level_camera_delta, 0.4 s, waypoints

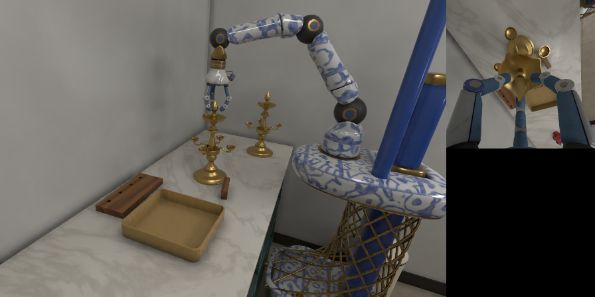R -16 234 985, -1 100 -2, 30 -1 -95, 40, tips 0 -28 147, 24 14 147, -24 14 146. Base. Camera 555, 3 39 92, 100 -7 0

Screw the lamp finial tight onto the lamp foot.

R501500499502411501488t500506500i494496500m504498500 B500500500
